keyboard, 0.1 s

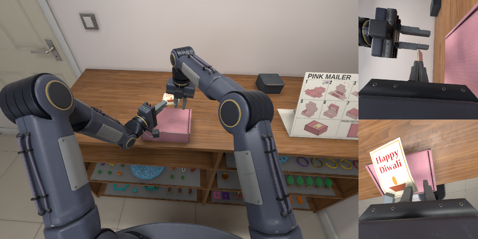R 4 524 553, -4 100 0, 97 4 -23, 24. L -66 512 552, 60 0 80, 0 100 1, 0. Base. Camera 684, 0 74 67, 100 0 0

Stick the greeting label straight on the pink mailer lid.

L> z15
